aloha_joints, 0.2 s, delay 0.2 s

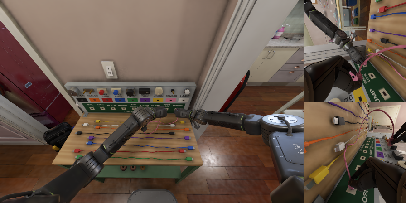R joints 73 46 -115 80 57 8 -40, 610 -192 863, 76 -1 -65, 1 100 0, 0, tips 14 30 105, 14 45 106, 6 37 63, -9 34 56, -18 33 50. L joints 28 12 -44 106 23 -56 -56, 535 -51 967, 77 -1 -64, 1 100 0, 6, tips 13 -26 104, 13 -52 105, 6 -38 53, -9 -36 47, -18 -35 43. Torso joints 789. Base. Head 0 45. Camera 133 -1 1462, 71 0 -71, 0 -100 0
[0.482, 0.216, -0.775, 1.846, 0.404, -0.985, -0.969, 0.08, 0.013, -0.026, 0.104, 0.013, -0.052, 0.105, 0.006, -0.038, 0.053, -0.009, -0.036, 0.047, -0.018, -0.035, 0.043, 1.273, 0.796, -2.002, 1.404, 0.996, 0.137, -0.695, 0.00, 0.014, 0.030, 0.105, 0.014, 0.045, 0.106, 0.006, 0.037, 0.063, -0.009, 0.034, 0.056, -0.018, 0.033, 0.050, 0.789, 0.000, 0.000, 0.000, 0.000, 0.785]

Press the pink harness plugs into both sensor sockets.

[0.491, 0.213, -0.774, 1.825, 0.415, -0.976, -0.976, 0.00, 0.015, -0.037, 0.101, 0.015, -0.041, 0.101, 0.006, -0.038, 0.053, -0.009, -0.036, 0.047, -0.018, -0.035, 0.043, 1.333, 0.708, -2.119, 1.285, 0.982, 0.217, -0.582, 0.00, 0.014, 0.046, 0.100, 0.017, 0.029, 0.099, 0.006, 0.037, 0.058, -0.009, 0.034, 0.052, -0.018, 0.033, 0.047, 0.789, 0.000, 0.000, 0.000, 0.002, 0.787]
